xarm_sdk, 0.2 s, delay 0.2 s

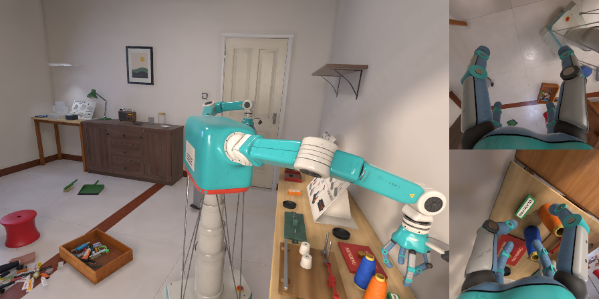R 332 -722 910, 0 -1 -100, -66 75 0, 40, tips 0 -23 123, 57 0 123, 0 30 123, -36 0 123. L 349 380 1056, 0 0 -100, 0 -100 0, 126, tips 0 73 123, 73 0 123, 0 -73 123, -73 0 123. Base. Camera -352 -1072 1373, 34 91 -25, 94 -34 5
right.set_servo_cartesian([332.4, -721.9, 909.5, -179.7, -0.5, -138.8])
right.set_gripper_position(271)
right.move_thumb(0.0, -23.5, 123.3)
right.move_index(57.4, 0.0, 123.5)
right.move_middle(0.0, 30.1, 123.0)
right.move_ring(-36.4, 0.0, 123.1)
left.set_servo_cartesian([349.0, 380.5, 1056.0, 180.0, 0.1, 0.0])
left.set_gripper_position(850)
left.move_thumb(0.0, 72.7, 123.1)
left.move_index(72.8, 0.0, 123.1)
left.move_middle(0.0, -72.8, 123.1)
left.move_ring(-72.8, 0.0, 123.1)
base.move(0.0, 0.0, 0.0)

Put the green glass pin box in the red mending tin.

right.set_servo_cartesian([340.7, -723.2, 854.9, -180.3, -0.5, -138.8])
right.set_gripper_position(272)
right.move_index(57.8, 0.0, 123.4)
right.move_middle(0.0, 30.0, 123.1)
right.move_ring(-36.0, 0.0, 123.1)
left.set_servo_cartesian([348.8, 380.6, 1056.1, 180.0, 0.0, 0.0])
base.move(-0.2, 0.0, 0.0)
